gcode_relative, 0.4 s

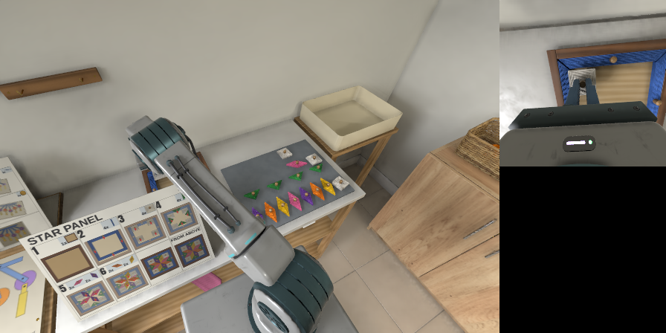R 733 199 59, 21 1 -98, 3 -100 0, 11. Base. Camera -6 117 799, 60 -28 -75, -43 -90 0

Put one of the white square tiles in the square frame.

G91 G1 X0.5 Y0.9 Z-18.1 A0.0 B0.0 C0.0 S0.5
